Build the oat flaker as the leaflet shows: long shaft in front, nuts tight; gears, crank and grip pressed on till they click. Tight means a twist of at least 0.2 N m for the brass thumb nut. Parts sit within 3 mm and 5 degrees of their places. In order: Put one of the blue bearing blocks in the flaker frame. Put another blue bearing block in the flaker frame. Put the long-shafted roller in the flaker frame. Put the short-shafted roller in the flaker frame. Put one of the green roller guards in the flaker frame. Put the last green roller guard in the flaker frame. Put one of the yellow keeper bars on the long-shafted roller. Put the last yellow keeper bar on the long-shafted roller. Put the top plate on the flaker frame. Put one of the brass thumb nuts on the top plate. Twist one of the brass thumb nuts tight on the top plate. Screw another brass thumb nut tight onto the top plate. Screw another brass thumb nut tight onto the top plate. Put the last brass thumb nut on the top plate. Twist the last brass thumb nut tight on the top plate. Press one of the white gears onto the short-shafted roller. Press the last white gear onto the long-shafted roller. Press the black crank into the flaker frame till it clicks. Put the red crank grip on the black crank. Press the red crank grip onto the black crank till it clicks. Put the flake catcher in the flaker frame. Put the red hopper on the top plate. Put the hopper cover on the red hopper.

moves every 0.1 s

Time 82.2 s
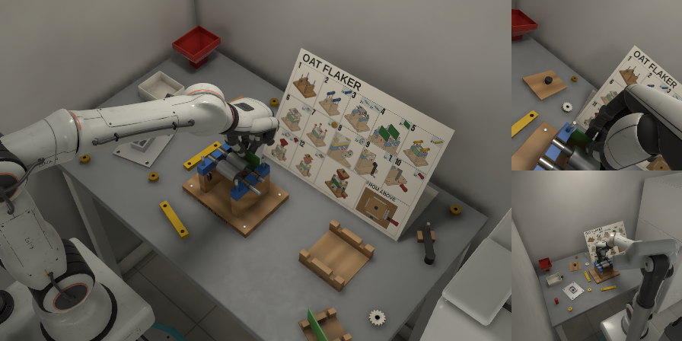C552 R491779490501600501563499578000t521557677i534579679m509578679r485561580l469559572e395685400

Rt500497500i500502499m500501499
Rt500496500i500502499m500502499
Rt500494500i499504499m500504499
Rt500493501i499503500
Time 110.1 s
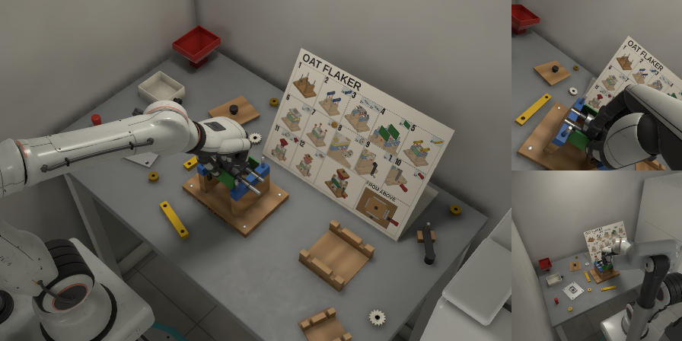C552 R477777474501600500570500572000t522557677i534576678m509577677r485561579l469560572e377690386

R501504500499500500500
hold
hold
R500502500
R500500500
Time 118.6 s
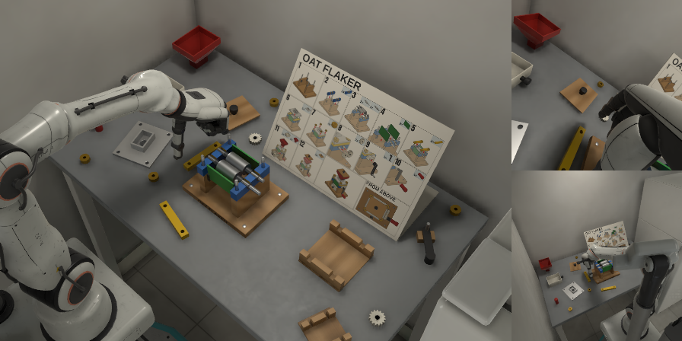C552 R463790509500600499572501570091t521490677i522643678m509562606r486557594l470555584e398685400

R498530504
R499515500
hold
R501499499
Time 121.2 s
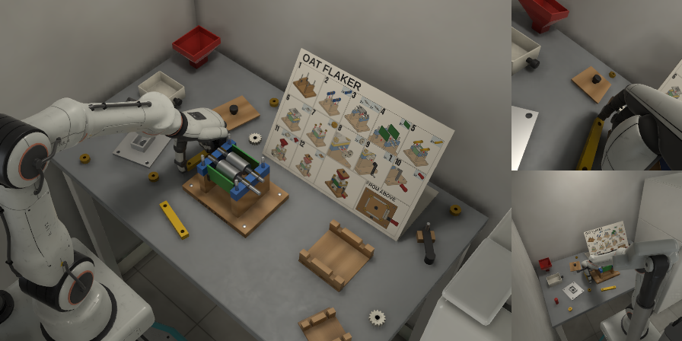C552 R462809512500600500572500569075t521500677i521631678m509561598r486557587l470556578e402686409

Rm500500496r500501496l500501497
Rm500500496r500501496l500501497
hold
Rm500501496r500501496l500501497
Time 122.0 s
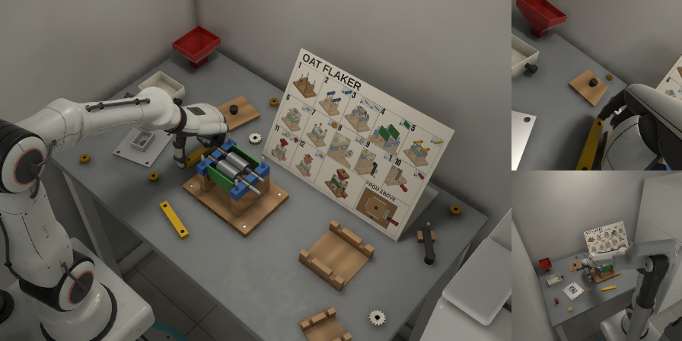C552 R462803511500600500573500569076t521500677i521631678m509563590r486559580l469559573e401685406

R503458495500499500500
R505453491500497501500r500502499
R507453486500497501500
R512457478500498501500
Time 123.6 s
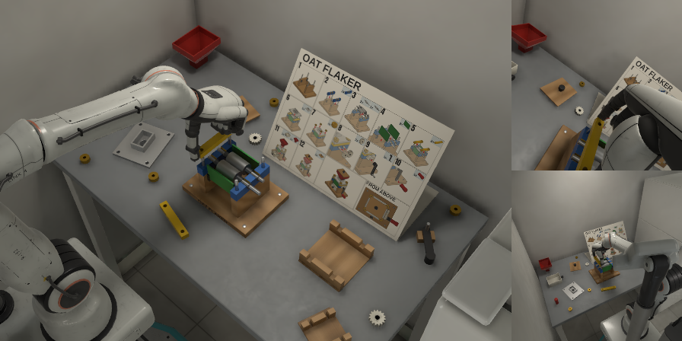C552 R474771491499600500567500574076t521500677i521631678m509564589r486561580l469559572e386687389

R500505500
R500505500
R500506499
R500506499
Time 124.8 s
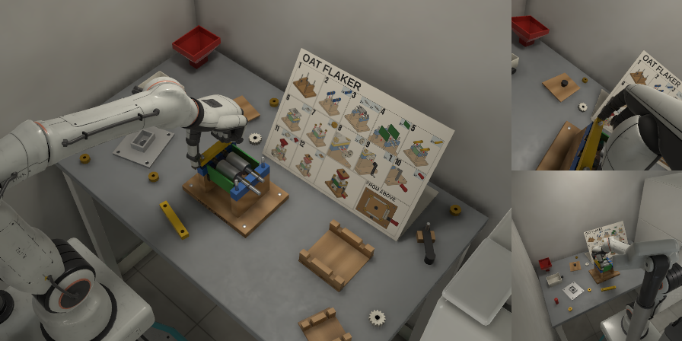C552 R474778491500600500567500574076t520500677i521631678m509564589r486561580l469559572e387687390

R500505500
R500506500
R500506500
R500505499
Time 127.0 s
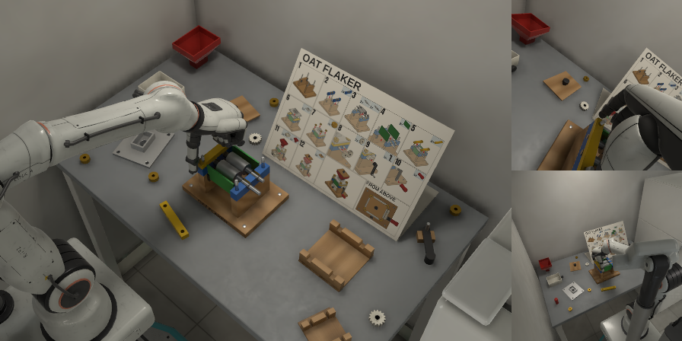C552 R474780491500600500567500574089t521491676i521642678m509561600r486559585l469557577e388687390

Rm500501504r499501505
Rr500500503l500500502
Rr500500503l500500502
Rr500499502
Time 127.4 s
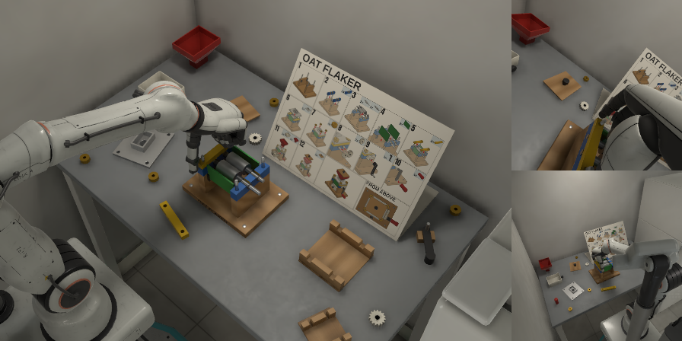C552 R474780491500600500567500574089t521492676i521642678m509562605r486558593l469557582e388687390

R500497499t501499500i501501500l501500502
R498488499500499500500l501499501
R493483499500495500500l501499501
R483487499500489500500
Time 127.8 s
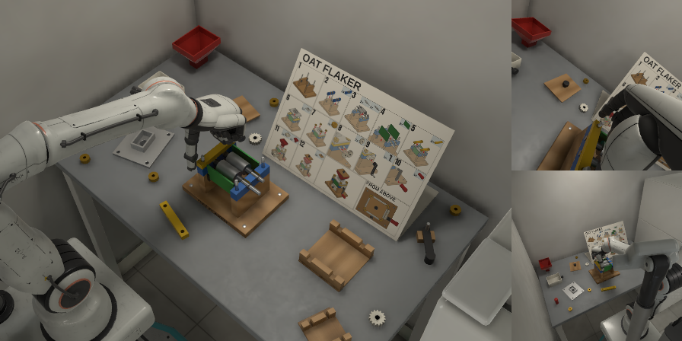C552 R473776491500600500565500576090t522491676i522643678m509562605r486557594l469556583e386687389

R475495499500485500500l501499501
R472500498500483500500
R471501496500481501500
R473500492500481501500
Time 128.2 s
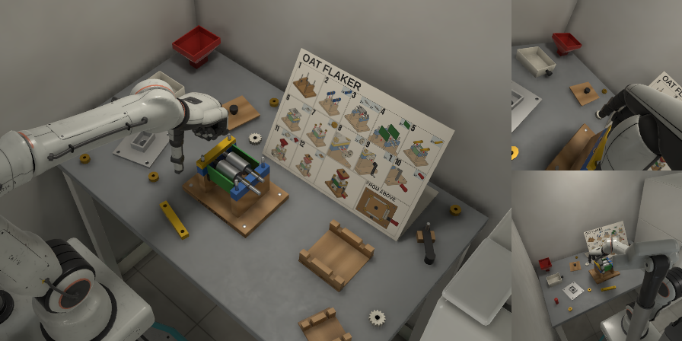C552 R461775490501600500544500590091t522491676i522643678m509562605r486557594l470556584e382689384

R475500488500481501500
R476500484500481501500
R479501481500482502500
R482503479500481502500
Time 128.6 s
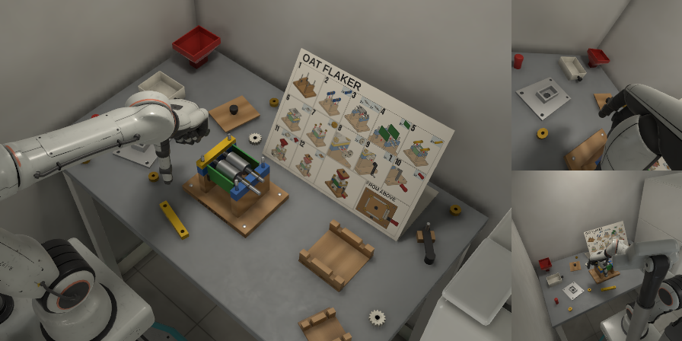C552 R451775484501600500517500598091t522491676i522643678m509562605r486557594l470556584e375691380

R487506479500481501500
R491512479499481501500
R496517480499482502500
R499521480499482502500
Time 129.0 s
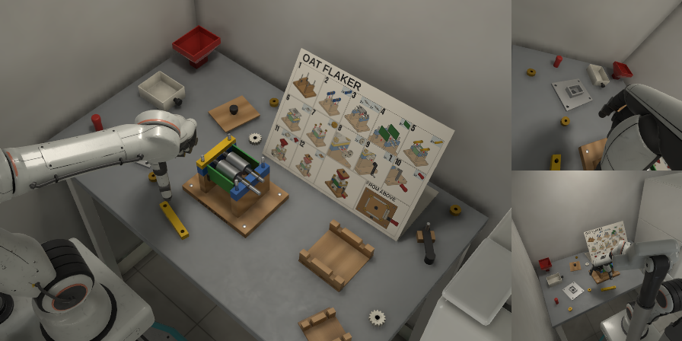C552 R446780475501600501489499599091t522491676i522643678m509562605r486557594l470556584e373691384

R502523480499481501500
R502524481498481501500
R502525481498482501500
R502524481499482501500
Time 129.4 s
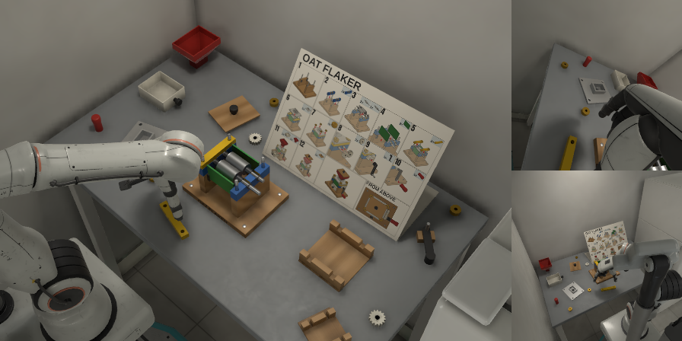C552 R447790467501600500462500592091t522491676i522643678m509562605r486557594l470556584e379688392

R502523483499483501500
R502522488499488500500
R501520492499493500500
R500510496
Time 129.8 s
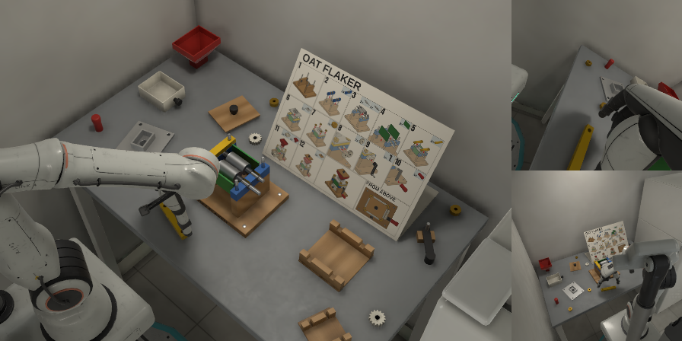C552 R448799461500600501445500583091t522491676i522643678m509562605r486557594l470556584e388686397

R500502499
hold
hold
R500509500499500500500
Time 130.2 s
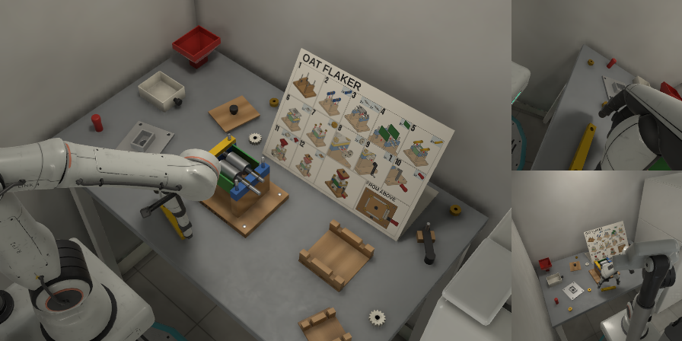C552 R447800461500600500445500583091t522491676i522643678m509562605r486557594l470556584e388686397

R500519499
R500521499
R500516499
R500509500
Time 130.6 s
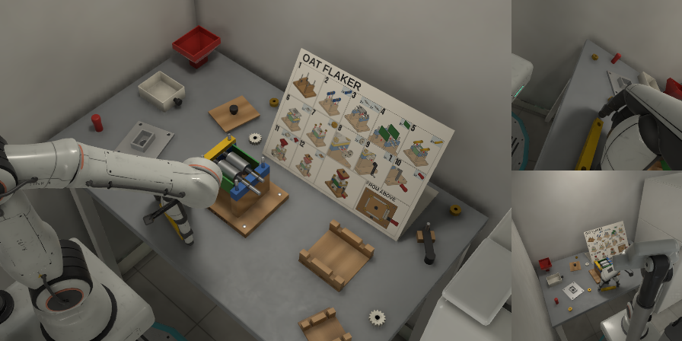C552 R447808461500600499445501583091t522491676i522643678m509562605r486557594l470556584e393686399

hold
R500500499500500500500
Rt500504500i500496500
Rt500507500i500493500
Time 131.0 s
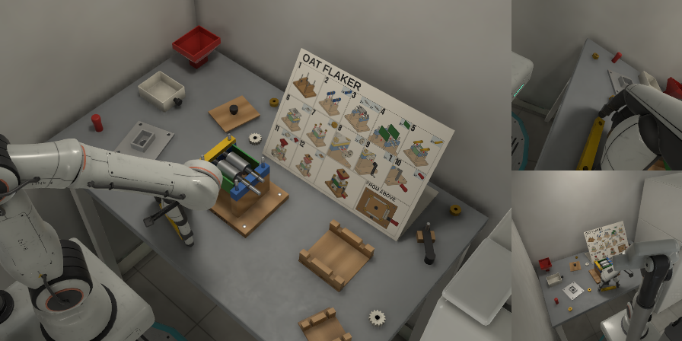C552 R447809461500600499445501583090t522491676i522643678m509562605r486557594l470556584e394685400

hold
Rt500506500i500493500
Rt500507500i500492500
Rt500507500i500492500
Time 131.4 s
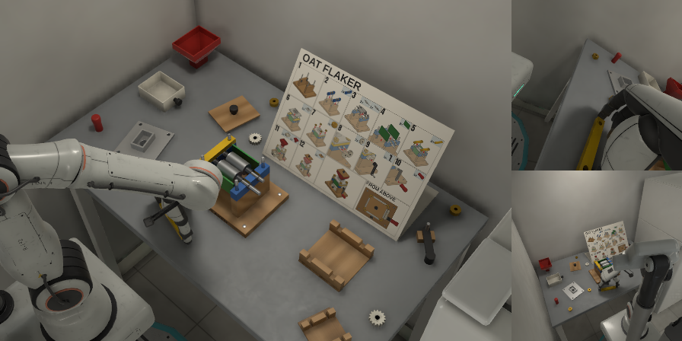C552 R447809461500600499445500583078t522499676i522635677m509562605r486557594l470556584e394685400

R500500500t500505501i500494501
Rt500512501i500487502m500500497r500500497l500500498
Rt500520501i501479502m500500495r500500496l501500496
Rt500523501i501476502r500500496
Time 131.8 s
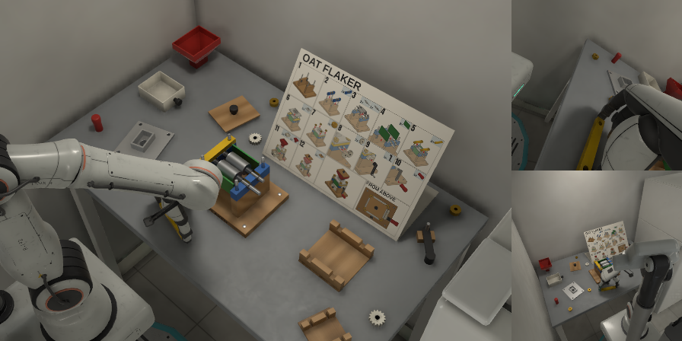C552 R447808461500600499445500583075t522501676i522633678m509562601r486557591l470556581e394685400

Rt501523501i501476501m500500495r500500496l501501496
Rm500500496r500500496l501501496
Rm500500496r500501496
Rm500500496r500501496l500501497
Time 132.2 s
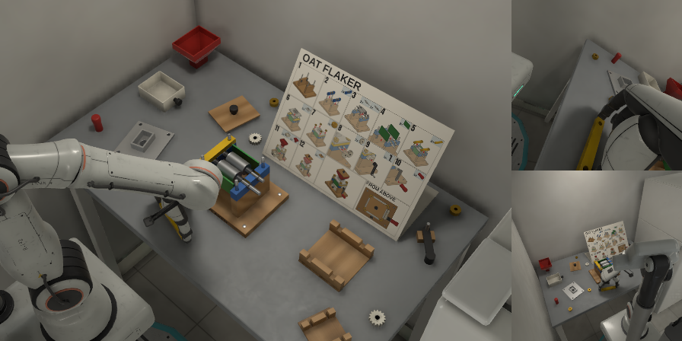C552 R447808461500600499445500583075t522502677i522633678m509562597r486557586l470557577e394685400

Rm500500496r500501496l500501497
Rm500500496r500501496l500501497
Rm500501496r499501497l500501497
R501499499
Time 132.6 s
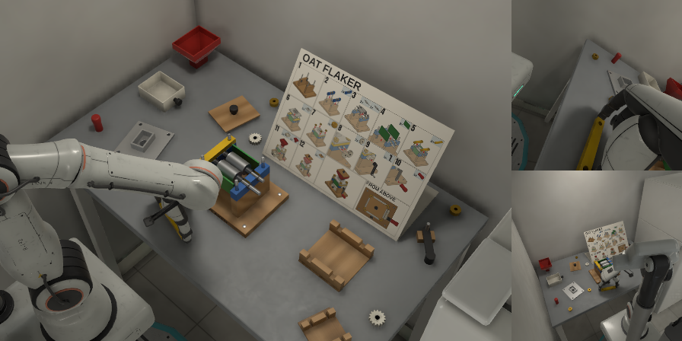C552 R447808461500600499445500583075t522501677i521633678m509563591r486558581l469558573e394685400

R501491499m500502498r499502498l500501499
R501480500499501500500
R503470502498506500500
R507465503496511499500r500502499
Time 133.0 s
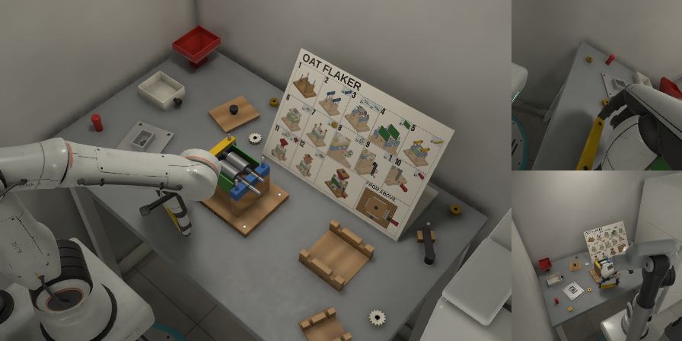C552 R449799461500600497450503586076t522501677i521632678m509564589r485560580l469559573e389686397

R510462504494514499500
R510462504494516499500
R511463504494517499500
R512462503495517499500
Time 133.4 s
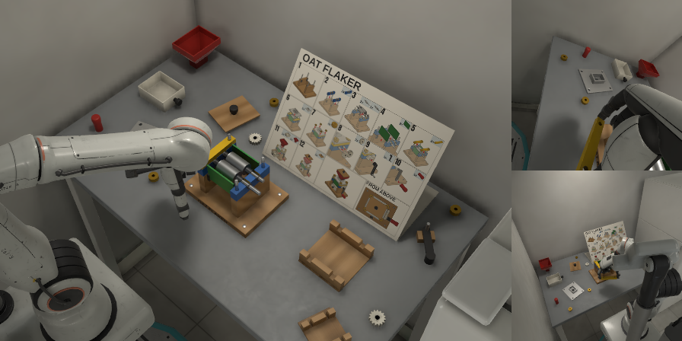C552 R453782462500599488473512595076t522501677i521632678m509564589r486561580l469559572e381688392

R512463503496517499500
R512463503497517498500
R512463503498517498500
R512465503498517498500
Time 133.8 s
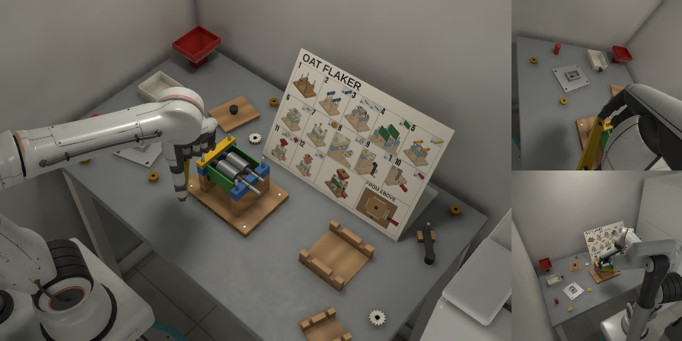C552 R459766464499599484499516599076t522501677i521632678m509564589r486561580l469559572e377689389

R516470504499517498500
R521476505500517498500
R526485506501517498500
R531491507502518497500
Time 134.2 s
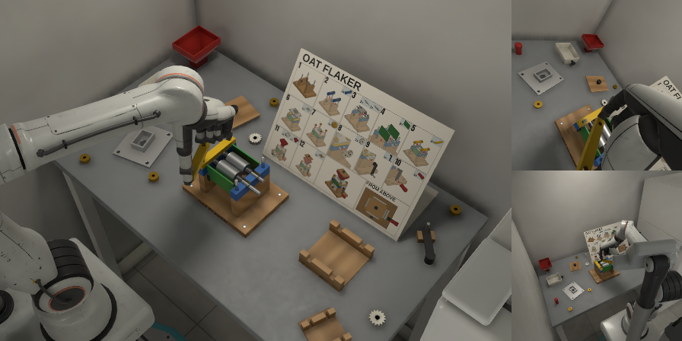C552 R468757466497599485525516595076t522501677i521632678m509564589r486561580l469559572e378689390

R534498507503518497500
R536503506504517497500
R534510506505516497500
R533514506506516496500
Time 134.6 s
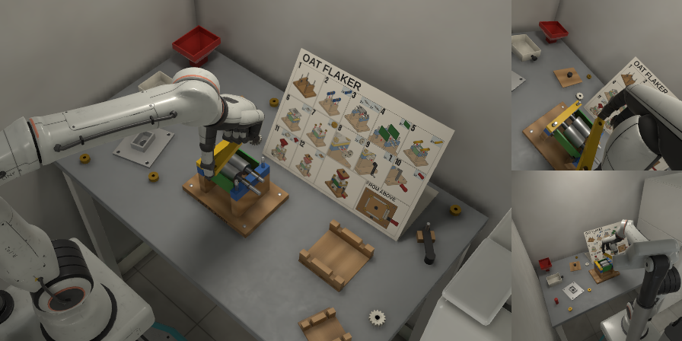C552 R482758470496599490547511588076t522501677i521632678m509564589r486561580l469559572e383687393

R530518505506516496500
R528520504506515496500
R520521503505511497500
R511519502503507498500
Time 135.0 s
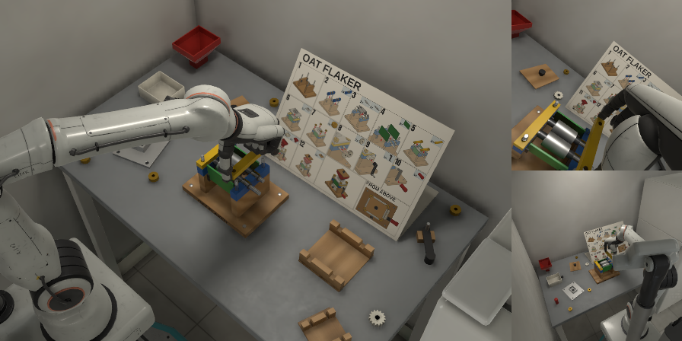C552 R494767472498600499565502576076t522501677i521632678m509564589r486561580l469559572e387686396

R505512500
R501505500501501498500
hold
hold
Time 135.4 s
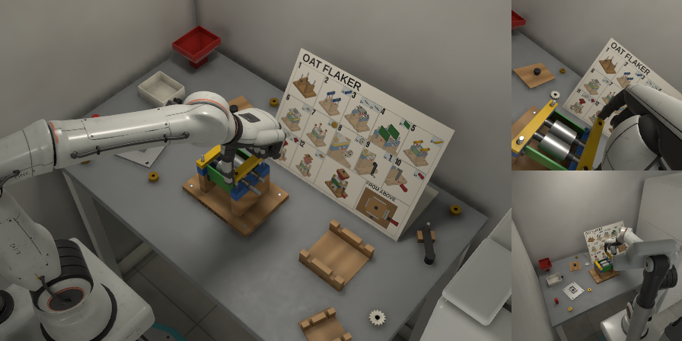C552 R495770473500600500567500574076t522501677i521632678m509564589r486561580l469559572e387686396

hold
hold
R499500499
hold
hold
R500500500
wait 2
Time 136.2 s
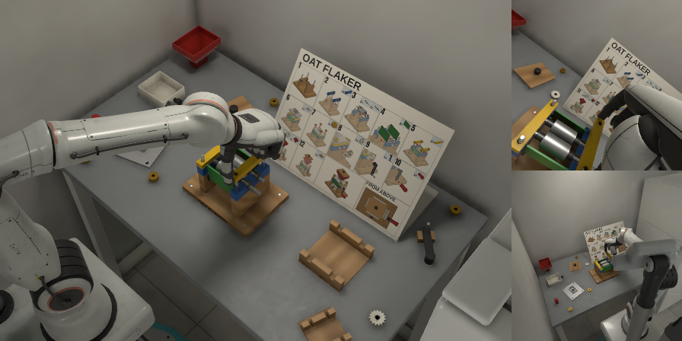C552 R495770473500600500567500574076t522501677i521632678m509564589r486561580l469559572e387686396

R500501499
R500503499
R500505500499500501500
R500505500
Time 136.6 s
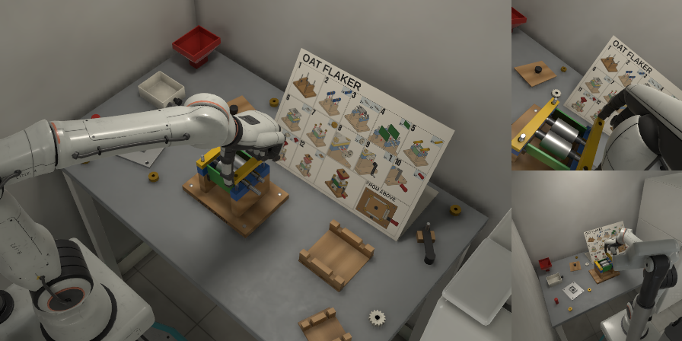C552 R495772473499600499567501574076t522501677i521632678m509564589r486561580l469559572e388686396

R500505500
R500505499
R500505499
R500505500
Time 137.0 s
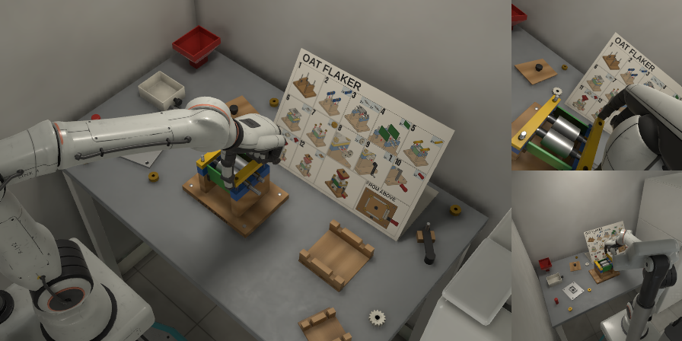C552 R495774473499600499567501574076t522501677i521632678m509564589r486561580l469559572e388686396

R500505500
R499505499
R500505499
R501505499
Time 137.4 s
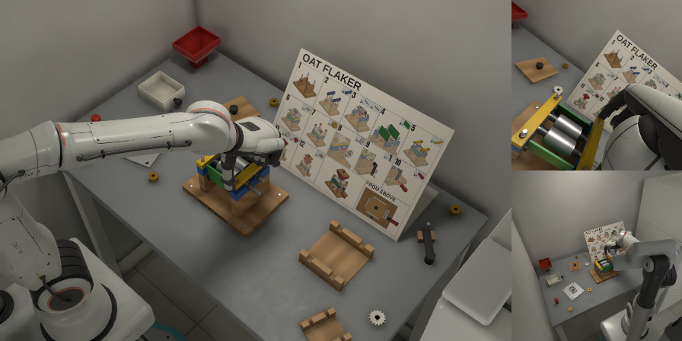C552 R495776473499600499567501574076t522501677i521632678m509564589r486561580l469559572e389686397

R501505499
R500505499
R500505499
R501505499
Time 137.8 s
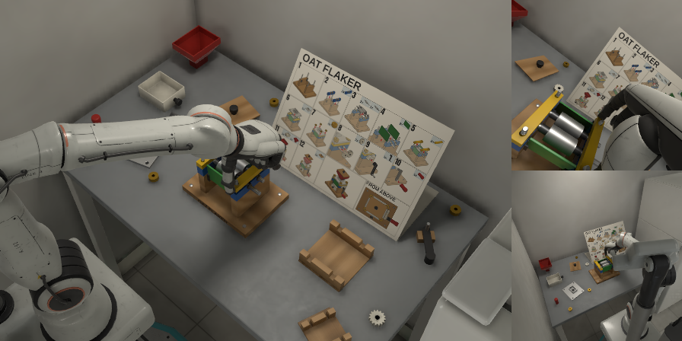C552 R495779472499600499567501575076t522501677i522632678m509564589r486561580l469559572e389686397

R501506499
R500506499
R500504499
R500499499
hold
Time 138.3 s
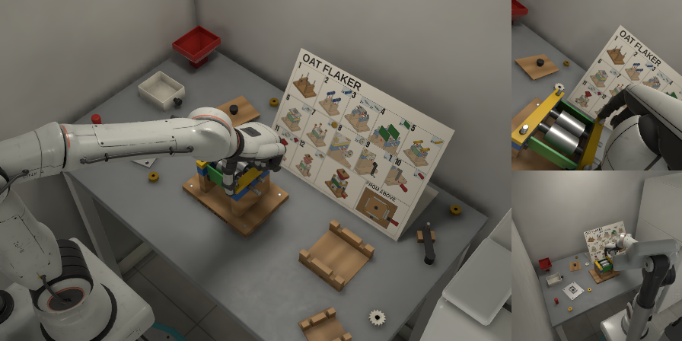C552 R495780472499600499567501575077t522501677i522633678m509564589r486561580l469559572e390686397

R500500499
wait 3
Rt500522500i500478501
Rt500511501i500490501
Rt500499500i500501500
hold
Rt500499500i500501500
Rt500498500i500501500
Rt500497500i500503500
Rt500492500i500508500m500498506r500500504l500500503
Rt499494500i500506500m500499508r500496508l500499505
Rm500500508r500498505l502496506
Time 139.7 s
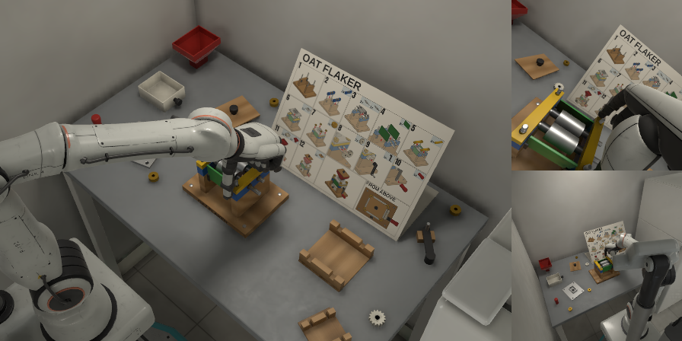C552 R495780472499600499567501574088t522493677i522641678m509563593r486561582l469559574e390686397

Rm500500508r500496506l501497507
Rm500499507r500497505l500500504
Rm500499506l500501504
Rr500500503l501500503
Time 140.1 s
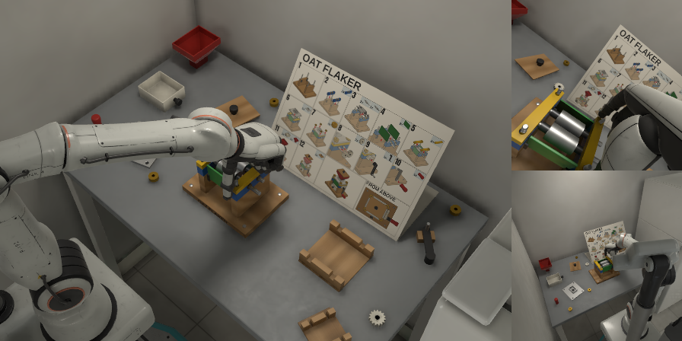C552 R495780472499600499567501574089t522491676i522642678m509562604r486555591l469557582e390686397

Rl501499502
Rr500501502
R500494499r500501502l500499501
R500484499
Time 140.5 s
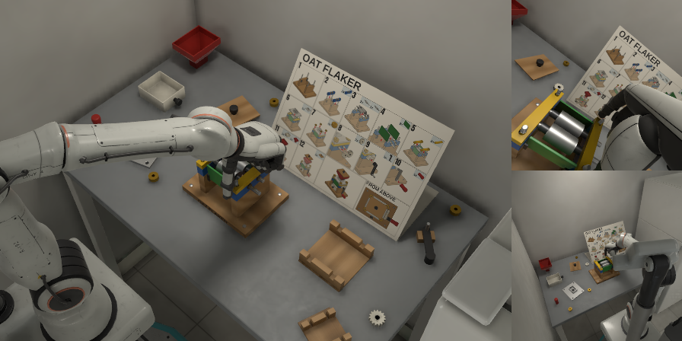C552 R495780472499600499567501574089t522491676i522642678m509562605r486556593l470556584e390686397

R500483499
hold
R500499500
hold
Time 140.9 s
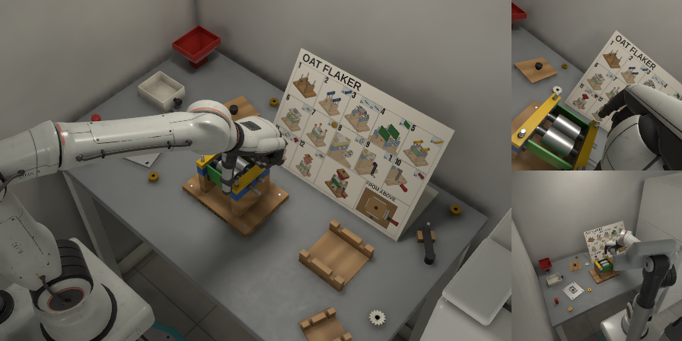C552 R495775472499600499567501574089t522491676i522642678m509562605r486557594l469555585e389686397

hold
Rm500500502
Rt500498500i503502500m499502519
Rt500496499i508505500m498516548
Rt500494499i509506499m498558565
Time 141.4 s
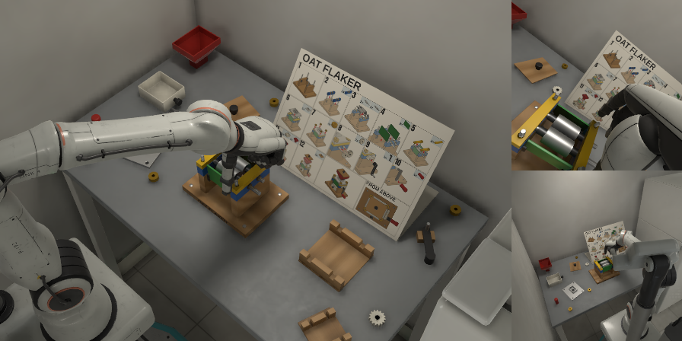C552 R495775472499600499567501574094t522489676i526645678m508564629r486557594l469555585e389686397

Rt500495499i508504500m501574549
Rm502566521
Rm502535503
hold
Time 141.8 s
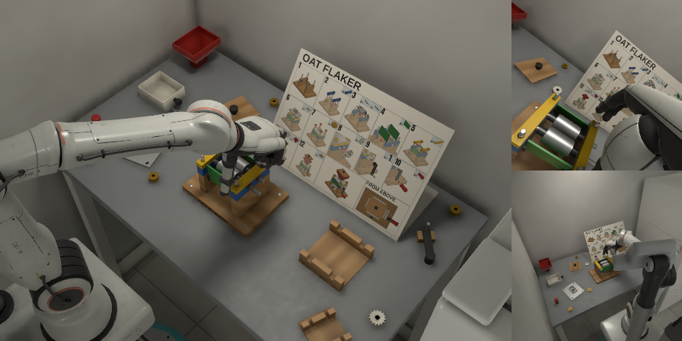C552 R495775472499600499567501574136t521484675i533648677m509641679r486557594l469555585e389686397

Ri500499501m500501499
R494497504500503500500t500506501i500490501m500493499
R485493510500507500500t500511501i500485501m500489499
R477489515500510500500t500513501m500488500
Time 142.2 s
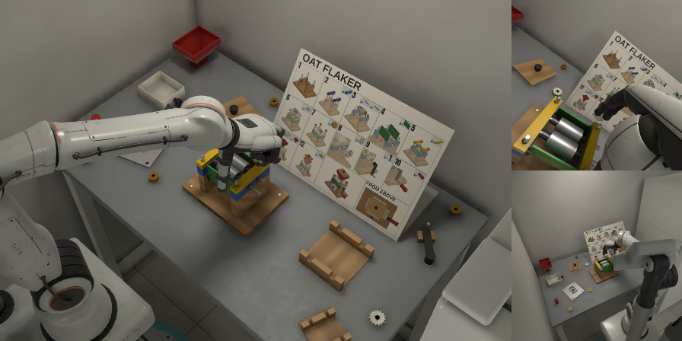C552 R492774474499600499570501571127t522491676i533638678m509641677r486557594l469555585e387686395

R472487519500512500500t500513500i500491499m500487500
R470487521500514500500t500512500i500488500m500487501
R468488522500515500500t500512500i500487500m500488500
R468489523500515500500t500513500i500487500m500488500
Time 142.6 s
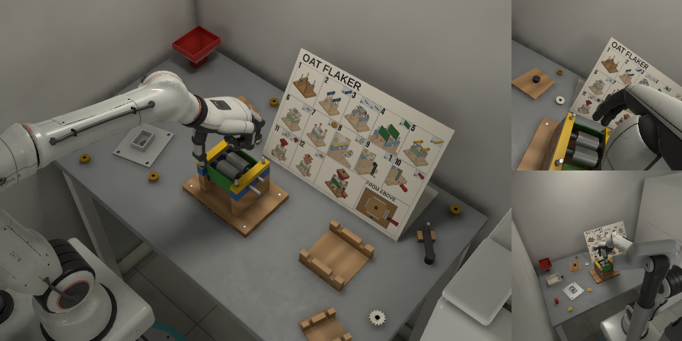C552 R479769483500600499583501555096t522507677i533623678m509625678r486557594l469555585e384688387

R466490525500515501500t500511500i500488500m500488500
R462493527500517501500t500510500i500488500m500488500
R459496529500518501500t500510500i500489500m500488500
R457499531500519501500t500510500i500495500m500495500
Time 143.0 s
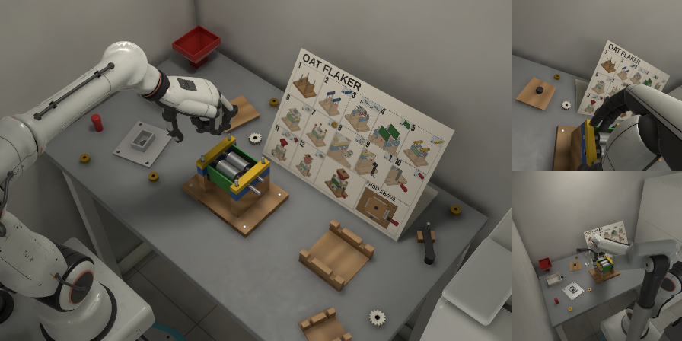C552 R462765495501600500595499532066t522521677i533608678m509609678r486557594l469555585e391687385

R458502531499519501500t500508500i500496500m500495500
R458507531499519502500t500501500r500500499l501500499
R460514529500519502500t500499500i500499500m500499500r500501500l501500500
R463524526500519502500t500501500i500499500m500499500
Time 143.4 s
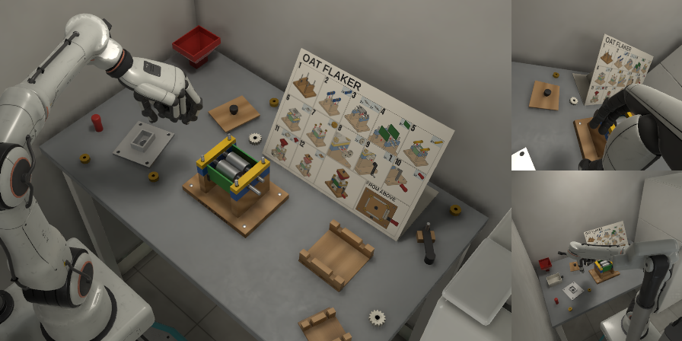C552 R444768508502600500600498503057t522526677i533604678m509604678r486557594l470555584e399685400

R467532523499519502500t500510499i500496500m500496499r500501498l500501498
R470537522499519502500t500502500i501500500m500499500r499500500l500501500
R470540521499519502500i500501500m500501500
R471540520500518502500t500497500r500500501l500499501
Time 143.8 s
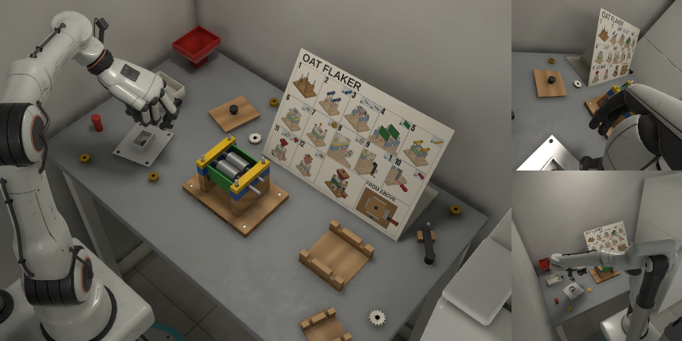C552 R430782517502600500597498475052t522530676i534603678m509603678r485557593l470556584e398688422

R474537517500516502500i500501500
R484530511500510501500
R492522505500506501500
hold
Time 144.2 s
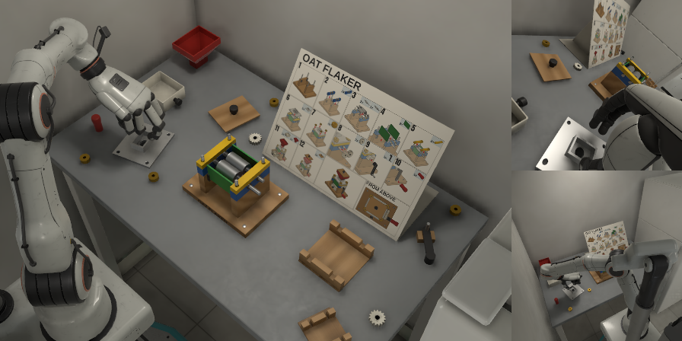C552 R422796523502600499591498458054t522529676i534604678m509604678r486557594l469555585e396693437

R500501499
hold
hold
hold
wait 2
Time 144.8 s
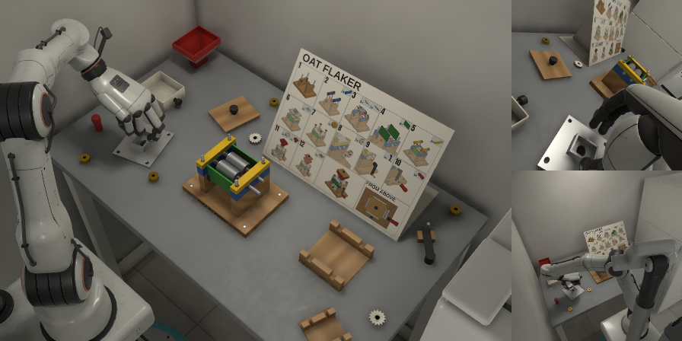C552 R422796523501600499591499458054t522529676i534604678m509604678r486557594l469555585e396693437

hold
R500506498500500501500
R500513498
R500516498
